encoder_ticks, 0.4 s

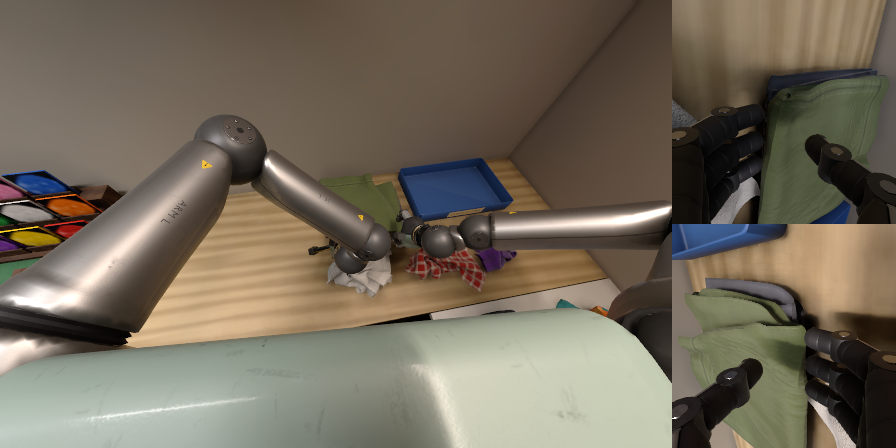R joints 76 65 -122 127 -11 -54 -71, 485 -254 844, 63 4 -77, -77 -6 -63, 33, tips 0 -26 145, 23 25 146, 0 24 147, -23 24 146. L joints 88 -14 -125 102 -81 -42 39, 468 -46 849, 64 6 -77, 76 5 64, 32, tips 0 26 145, 23 -24 147, 0 -24 146, -23 -24 146. Torso joints 772. Base. Head -5 58. Camera 123 -9 1484, 52 -4 -85, -9 -100 0
2917,2787,660,3490,1920,1436,1237,33,0,-26,145,23,25,146,0,24,147,-23,24,146,3048,1886,624,3205,1125,1567,2497,32,0,26,145,23,-24,147,0,-24,146,-23,-24,146,772,0,0,2048,1992,2709

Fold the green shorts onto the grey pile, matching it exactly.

2961,2822,695,3547,1748,1443,1409,33,0,-26,145,23,24,146,0,25,147,-23,24,146,3123,1882,630,3285,1134,1643,2580,33,0,26,145,23,-25,146,0,-25,146,-23,-25,146,774,0,0,2048,1992,2709
